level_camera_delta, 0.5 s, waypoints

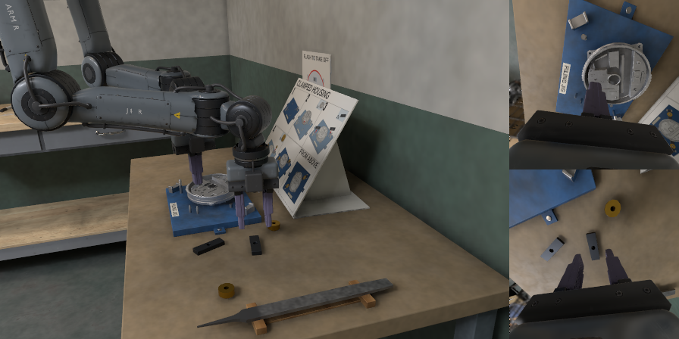R -16 368 733, 0 100 0, 100 0 9, 42. L -157 352 940, 1 100 1, 93 -1 36, 0. Base. Camera 431, -2 34 94, 100 5 0

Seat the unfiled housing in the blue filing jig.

R500500500 L508495507508468495552 B500500500
